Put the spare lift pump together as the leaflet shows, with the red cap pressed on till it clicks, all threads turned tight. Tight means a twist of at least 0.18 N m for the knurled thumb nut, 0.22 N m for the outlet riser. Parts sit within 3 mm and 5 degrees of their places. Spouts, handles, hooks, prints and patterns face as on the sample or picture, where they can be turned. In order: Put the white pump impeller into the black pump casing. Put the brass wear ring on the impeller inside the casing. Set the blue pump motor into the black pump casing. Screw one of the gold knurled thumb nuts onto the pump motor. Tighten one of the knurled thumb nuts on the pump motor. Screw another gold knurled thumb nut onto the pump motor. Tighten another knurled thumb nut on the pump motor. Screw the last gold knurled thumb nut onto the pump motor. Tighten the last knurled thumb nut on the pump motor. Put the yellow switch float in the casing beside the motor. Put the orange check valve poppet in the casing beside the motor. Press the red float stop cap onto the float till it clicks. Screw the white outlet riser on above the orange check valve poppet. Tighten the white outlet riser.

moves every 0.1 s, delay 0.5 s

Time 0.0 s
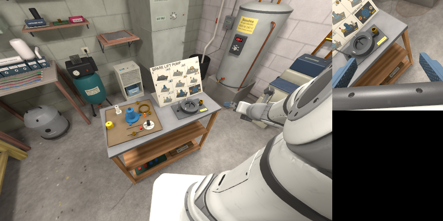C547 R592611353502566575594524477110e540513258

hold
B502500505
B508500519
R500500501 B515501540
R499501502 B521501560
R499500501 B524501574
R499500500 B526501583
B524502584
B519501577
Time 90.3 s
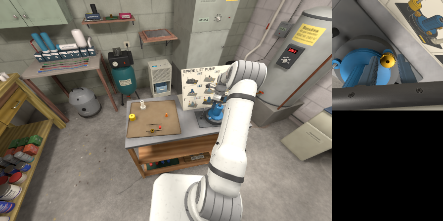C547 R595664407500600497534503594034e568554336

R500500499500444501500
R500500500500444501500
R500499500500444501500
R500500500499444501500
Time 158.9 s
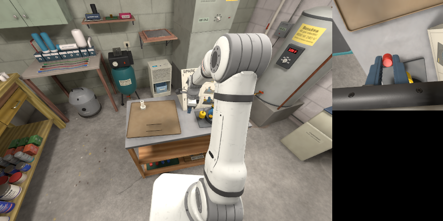C547 R546648384499600500504500600017e543529314

R526501507500488499500
R516503504500492500500
hold
hold
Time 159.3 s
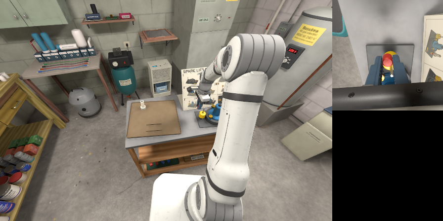C547 R562644388499600500478500598017e550530314

hold
hold
R500505500
R500509500
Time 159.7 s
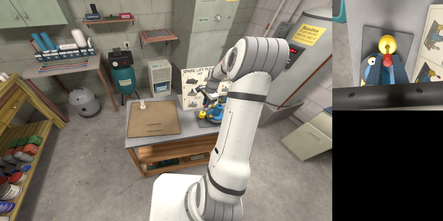C547 R570644390499600499466500594017e553531316

R500511500
R500509500
R500512499
R500511500
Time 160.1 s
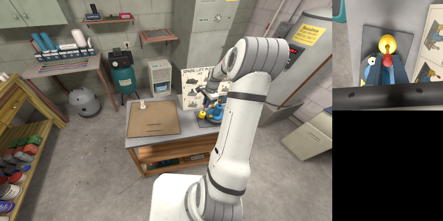C547 R570645390500600500466500594017e554532317

R500512500
R501516500
R501517500
hold
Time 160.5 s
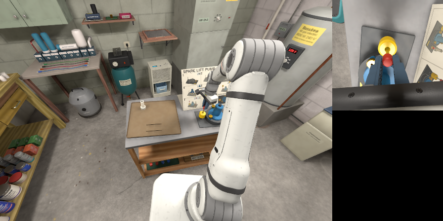C547 R570649390500600500466500594017e554533318

hold
R501513499
R501509500
R501504500
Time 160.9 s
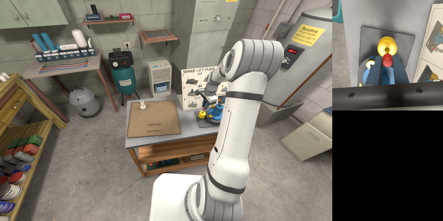C547 R570649391500600501466499594017e555533320

R501501500
R501499500
R501498500
R501497500
hold
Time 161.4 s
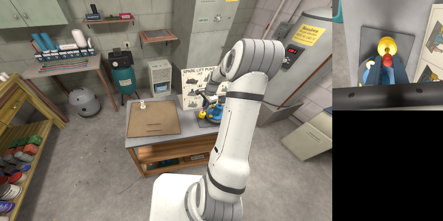C547 R570649390500600500466500594017e554533319

hold
R501497500500500499512
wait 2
R499500499499500500500
R499494500
R498482500500499500500
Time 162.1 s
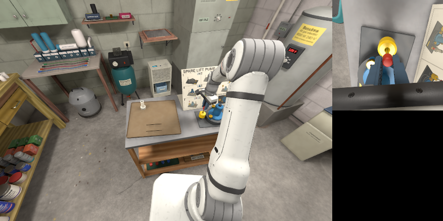C547 R570649390499600500466500594017e554533318

R487476503500495500500
R470481507500488500500
R457491511500483500500
R453497512500482500500
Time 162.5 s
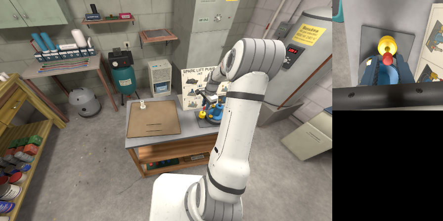C547 R570648389500600499466501594029e554533318

R453499512500482500520
R454501512500481500500
R454503512500481500500
R454504511500482501500
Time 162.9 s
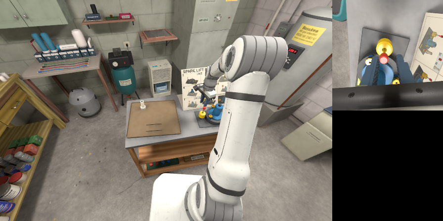C547 R561640392500600500455500589029e549531316

R453504512500482501500
R454505512500482500500
R454505512500481500500
R454505511500481501500
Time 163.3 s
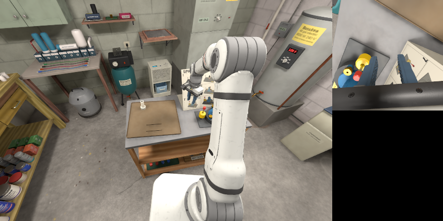C547 R541640397501600499432501573043e540533319

R454506511500482501500
R453506512500482500500
R453506512500482500500
R454506512500482500500
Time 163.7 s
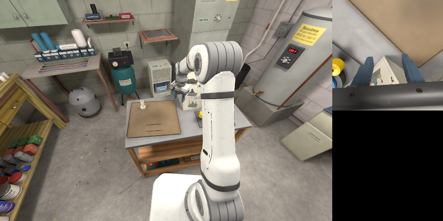C547 R524642402501600499417501555049e533536323

R454507511501482501500
R454508511501482501500
R455507511500482500500
R457508512500482500500
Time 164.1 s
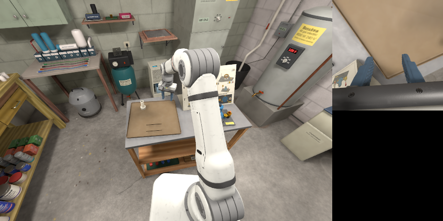C547 R501644408501600499404501527049e521545330

R458509511500483500500
R459509510500484501500
R464511509500486501500
R472513508501489500500
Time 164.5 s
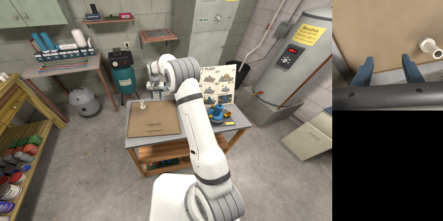C547 R484647413500600500400500503049e514551333

R482511505501493500500
R492505501
hold
hold
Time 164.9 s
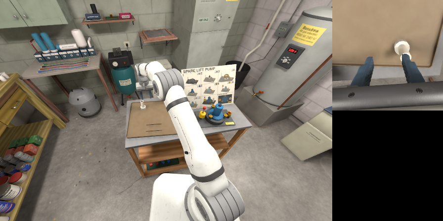C547 R464651419500600499403500475049e502568340

hold
R500508501
R500516501
R500521500
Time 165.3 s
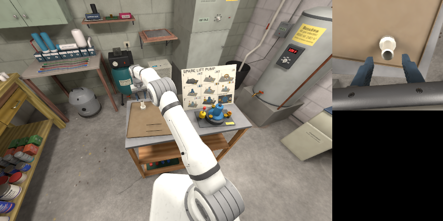C547 R457655421501600500406501467049e499573341

R501520500
R501519500
R500516500
R500509499
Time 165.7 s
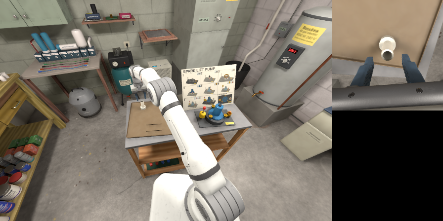C547 R457657421501600500406500467049e498574342

R500503499
R500500500
R500500500500499500470
hold
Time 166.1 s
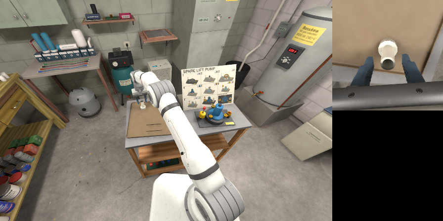C547 R458666421501600500406500467049e498578343

hold
hold
hold
hold
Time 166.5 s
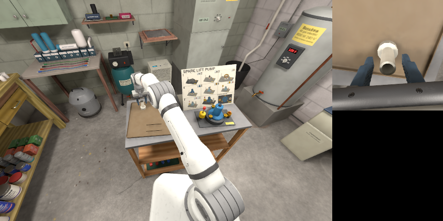C547 R458667421501600500406500466049e498578343

R500498500
R502490500
R507481499500498500500
R521474496500493500500
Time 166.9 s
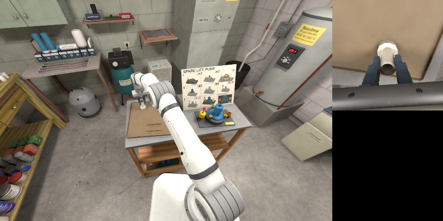C547 R458667421501600500406500466024e498578343

R535472495500488500500
R544474494500485500500
R547477492499483500500
R548478492499483500500
R549479492500483499500
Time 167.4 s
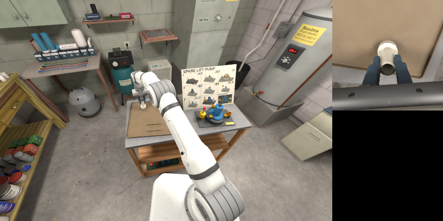C547 R459664420501600500406500465024e499575342

R549480493500483499500
R548480493500483500500
R549481493500483500500
R549481492500482499500
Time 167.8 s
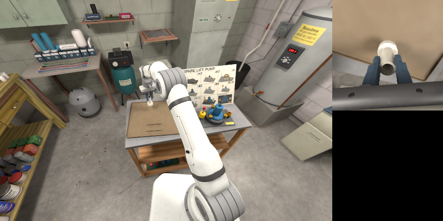C547 R479652417500600499418500443024e512556337

R549482492500482499500
R549482493500483500500
R549482493500483500500
R549482492500483499500
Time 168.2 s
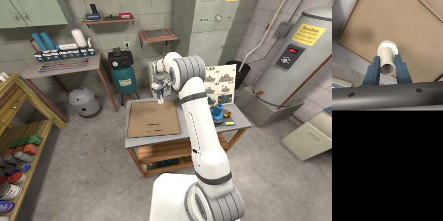C547 R499643414500600500435500424024e523545331

R549483492500482499500
R549483492499482500500
R549483493499483500500
R548484493500483499500
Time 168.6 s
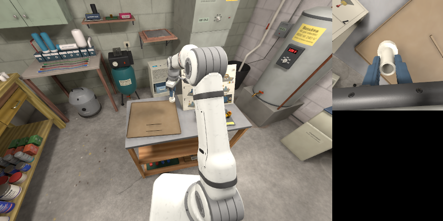C547 R521635410499600500457500410024e533538325

R548485493500483499500
R548487492500483500500
R548488493500483500500
R547489493500483499500
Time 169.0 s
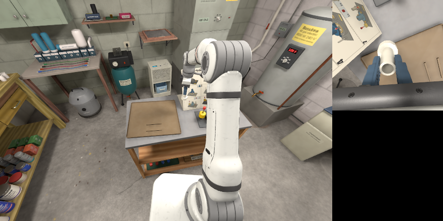C547 R539629407500600499479499402024e540534321

R546491493500483499500
R546494493500484500500
R546496493500484500500
R545498493500484500500
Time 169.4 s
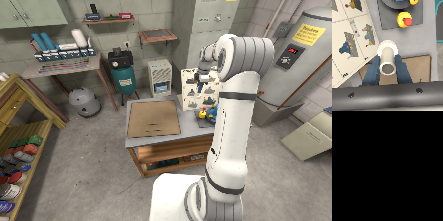C547 R560623403500600499504499400024e549532317

R544501493500484499500
R543505494500485499500
R541509494500485500500
R539514494500486500500
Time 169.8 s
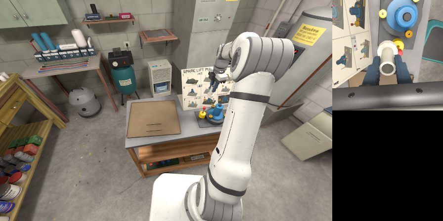C547 R582619400499600499531499405024e559532315

R536519495501488500500
R531524495500489500500
R525528496500491499500
R519531497500493499500
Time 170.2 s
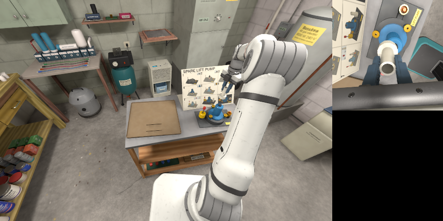C547 R599619397500600499550499414024e565534316

R513533497500495500500
R509534498500497500500
R505530499
R502523500
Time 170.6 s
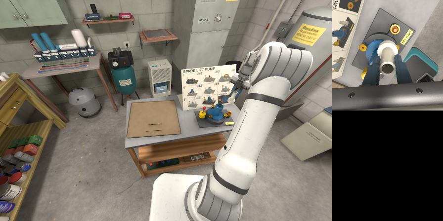C547 R616629394499600499567500426024e574539319

R500513500
R500504500500499500500
hold
hold
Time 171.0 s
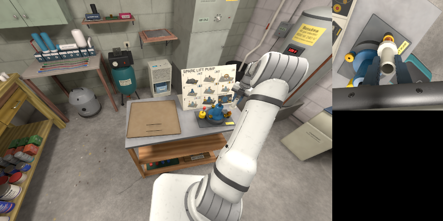C547 R621643393500600499572500430024e579545322

R500508499
R500516499
R500517500
R500512500
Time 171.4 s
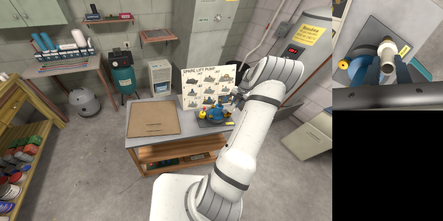C547 R622648393500600499572500431024e579546323

R500510500
R500509500501504500500
R500505500500524500500
R500501500500544500500
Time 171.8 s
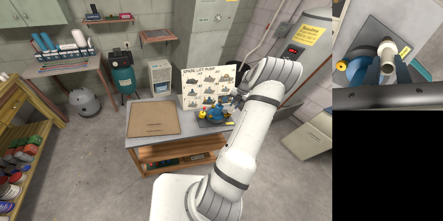C547 R621653393500600499572500431024e580548325

R500500499500554500500
R500500499500556500500
R500500499500556500500
R500500499500555500500
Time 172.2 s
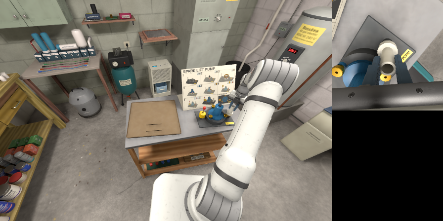C547 R621657393500600500571500430024e581549326

R500500499500556500500
R500500499500556500500
R500500499500556500500
R500500499500556500500
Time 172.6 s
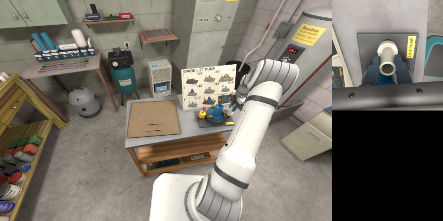C547 R622657393500600500506500400024e581549326

R500500499500556500500
R500500499500556500500
R500500499500556500500
R500500499500556500500
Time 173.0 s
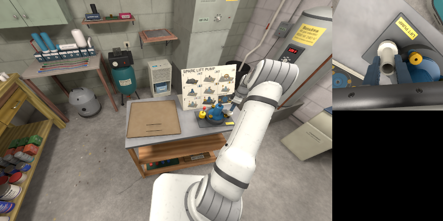C547 R622657393500600500423500436024e581549326

R500500499500556500500
R500500499500556500500
R500500499500556500500
R500500499500556500500
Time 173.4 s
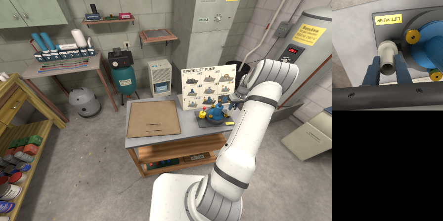C547 R622657393500600499400500504024e581549326

R500500499501556500500
R500500499500556500500
R500500499500556500500
R500500499500556500500
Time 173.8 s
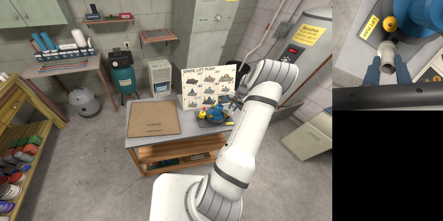C547 R622657393500600499435501576024e581550326

R500500499500556500500
R500500499500556500500
R500500499500556500500
R500500499500556500500
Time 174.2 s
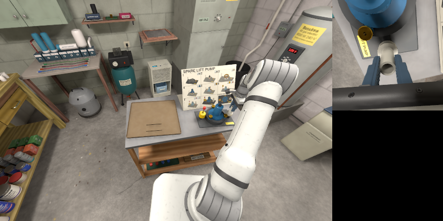C547 R622657393500600499513501599024e581550326

R500500499500556500500
R500500499500552500500
R500500499500533500500
hold
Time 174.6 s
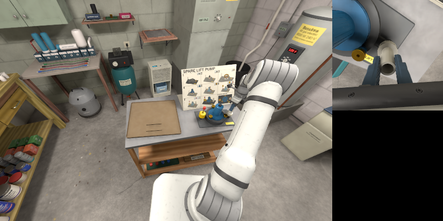C547 R622657393500600499582501557024e581550326

hold
hold
R500500499500502500512
R500500499500500500500
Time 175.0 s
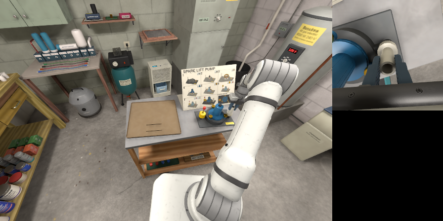C547 R622657393500600499596500474024e581550326

R500500499500480500500
R500499500500457500500
R500499500500446500500
R500500500500444500500
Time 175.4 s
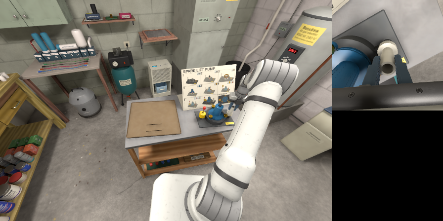C547 R622657393500600499595500469024e581550326

R500500500500444500500
R500500500500444500500
R500499500500444500500
R500499500500444500500
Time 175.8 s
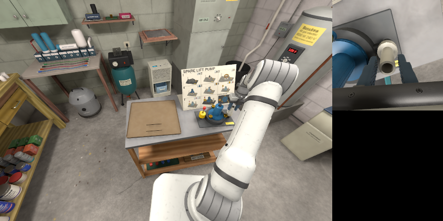C547 R622657393500600499600500508036e581550326

R500500500500444500500
R500500500500445500500
R500500500500445500500
R500500500500444500500
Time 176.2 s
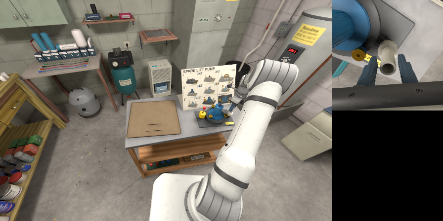C547 R622657393500600499569501573036e581550326

R500500499500444500500
R500500499500444500500
R500499500500444500500
R500499500500444500500
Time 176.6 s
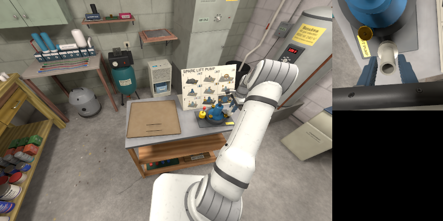C547 R622657393500600499483501598036e581550326

R500500500500444500500
R500500500500444500500
R500500500500444500500
R500500500500444499500
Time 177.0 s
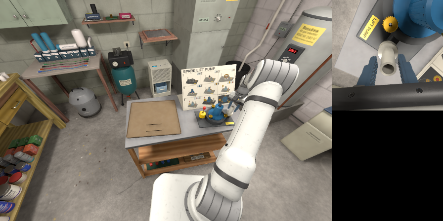C547 R622657393500600500415500553036e581549326

R500500500500444499500
R499499500500444500500
R500499500500444500500
R500500499500445500500
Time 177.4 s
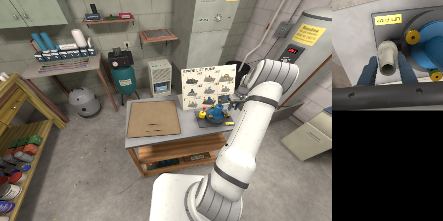C547 R622657393499600500401499483036e581550326

R500500499500445500500
R500500500500444500500
R500499500500444500500
R500500500500447500484
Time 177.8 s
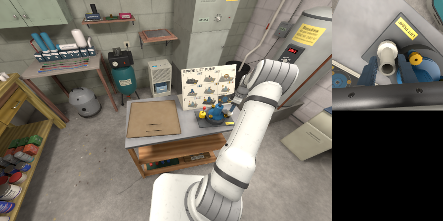C547 R621657393500600499455499411036e581550326

R500500500501465500500
R500500500501488500500
R500499500500518500500
R500499499500542500500
